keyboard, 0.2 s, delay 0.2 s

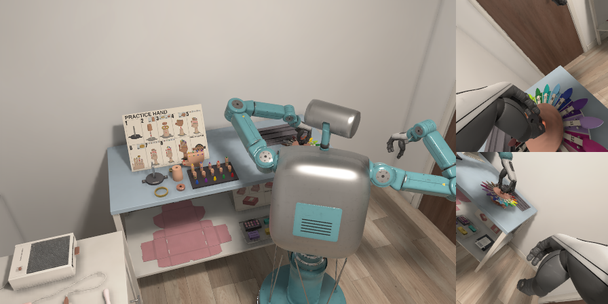R 779 1056 1450, 0 100 -1, -30 1 95, 40, tips 15 20 125, 24 75 125, 7 74 125. L 381 1125 1663, -1 100 1, -88 0 -48, 20, tips 16 -27 124, 23 -59 125, 6 -66 125. Base. Camera 1221, -1 58 81, 100 2 0

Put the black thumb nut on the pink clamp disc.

L> a3 f1 e20 x15
